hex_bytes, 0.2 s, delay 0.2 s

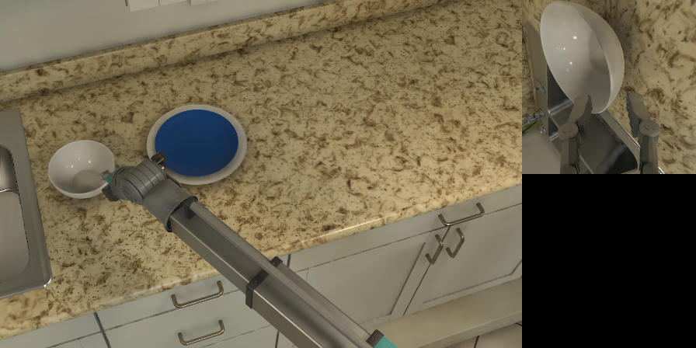R -285 1235 812, -51 73 45, 55 68 -49, 30. Camera 1334, 3 82 56, 100 -3 0

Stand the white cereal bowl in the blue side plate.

80680D8AD6737FE801924
